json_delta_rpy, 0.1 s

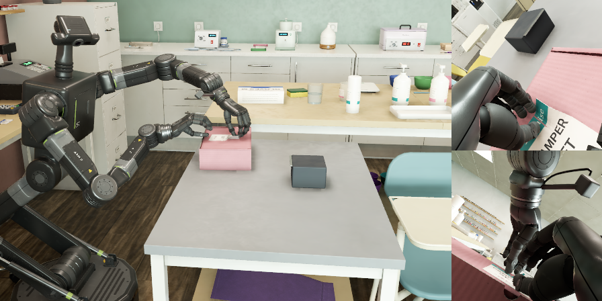R 573 70 107, 87 24 -44, 42 12 90, 16, tips 15 32 124, 21 62 126, 4 63 125, -12 63 121, -27 65 110. L 686 74 97, 15 -9 -99, -85 49 -17, 11, tips 15 -34 124, 21 -60 125, 4 -61 125, -13 -61 122, -27 -64 110. Base. Camera 891 -1723 651, -13 94 -32, 99 13 -1

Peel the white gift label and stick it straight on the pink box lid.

{"right": {"position": {"x": -0.1, "y": -0.2, "z": 0.3}}, "left": {"grip": 0.16}}
